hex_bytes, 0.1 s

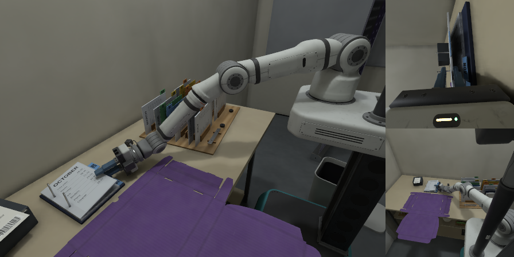R -335 487 527, -80 18 -58, 9 98 18, 17. Base. Camera 535, -1 51 86, 100 3 0

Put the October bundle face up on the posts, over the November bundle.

7A98276EE800800800D78800800800
